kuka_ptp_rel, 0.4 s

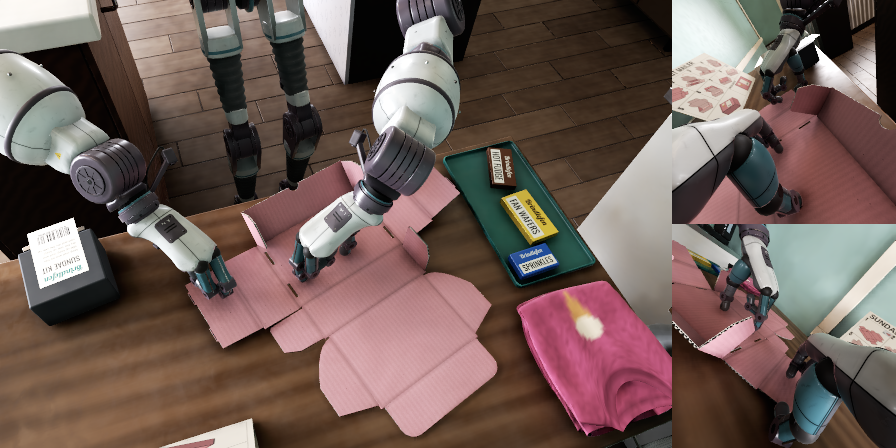R joints 42 64 -59 103 34 -24 30, 656 -327 17, 25 6 -97, 87 41 25, 27, tips 24 25 134, 25 90 135, 9 54 92. L joints 52 9 -46 75 58 -70 -41, 696 -125 23, 1 0 -100, -19 98 -1, 47, tips 23 -11 153, 21 -104 155, 9 -54 93. Torso joints 550. Base. Camera 1097 -326 835, -48 26 -84, 42 91 4

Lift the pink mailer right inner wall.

R: PTP_REL {A1 -7.73, A2 -0.57, A3 8.38, A4 3.99, A5 -15.32, A6 0.35, A7 6.75}
R: GRIP(22.4)
R: SET_thumb({thumb_x -0.3, thumb_y 1.0, thumb_z -0.7})
L: PTP_REL {A1 -0.03, A2 -0.02, A3 -0.02, A4 -0.11, A5 0.03, A6 0.05, A7 -0.06}
L: GRIP(31.9)
